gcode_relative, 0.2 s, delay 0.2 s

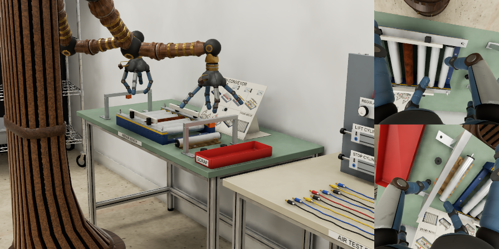R 606 -394 1002, 0 0 -100, 31 95 0, 59, tips 0 -40 179, 145 0 158, 0 39 178, -146 0 157. L 520 167 1006, 0 1 -100, -80 60 0, 60, tips 0 40 179, 146 0 158, 0 -40 179, -145 0 158. Base. Camera -933 -2466 1568, 54 80 -24, 83 -56 0

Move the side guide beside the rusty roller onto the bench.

T1 G91 G1 X0.3 Y-0.3 Z0.1 A0.3 B0.4 C-5.6 S59.5
T2 G91 G1 X-15.6 Y-46.0 Z-5.6 A-0.2 B-0.2 C9.6 S60.2
